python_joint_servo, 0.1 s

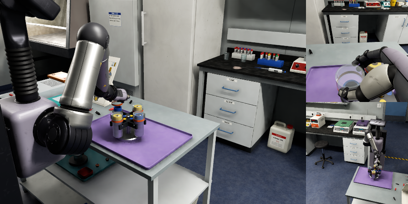R joints 153 -6 36 120 45 32 21, 498 108 174, 34 65 -68, 89 -46 0, 45, tips 13 11 105, 20 68 105, 5 68 105, -8 36 47. Torso joints 695. Base. Camera -280 -741 627, 72 59 -38, 63 -77 0
arm.servo_j([2.673, -0.104, 0.631, 2.086, 0.779, 0.551, 0.368])
arm.gripper.move(0.045)
arm.move_thumb(0.013, 0.011, 0.105)
arm.move_index(0.020, 0.068, 0.105)
arm.move_middle(0.005, 0.068, 0.105)
arm.move_ring(-0.008, 0.036, 0.047)
torso.move(0.695)
base.move(0.000, 0.000, 0.000)

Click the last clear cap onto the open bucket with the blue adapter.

arm.servo_j([2.664, -0.102, 0.629, 2.086, 0.774, 0.550, 0.370])
arm.gripper.move(0.030)
arm.move_thumb(0.014, 0.026, 0.103)
arm.move_index(0.019, 0.062, 0.105)
arm.move_middle(0.005, 0.060, 0.103)
arm.move_ring(-0.008, 0.036, 0.048)
